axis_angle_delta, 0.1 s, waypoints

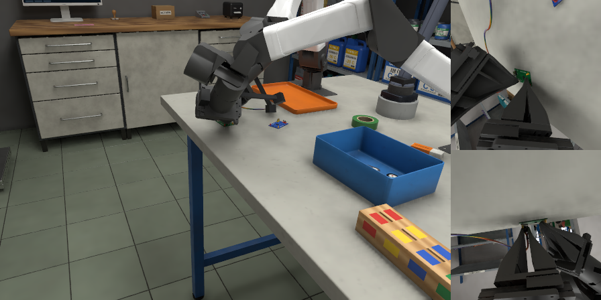R 471 -123 19, 81 8 -58, -11 99 -2, 9. L 471 -87 13, -2 -71 -70, 30 66 -69, 0. Camera 811 642 326, -38 -82 -44, -91 41 2

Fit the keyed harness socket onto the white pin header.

right position: 0.0 0.0 0.1; rotation: -0.62 0.79 0.00 0.1; gripper: 0.0
left position: 0.0 0.0 0.1; rotation: 0.61 -0.79 -0.07 0.7
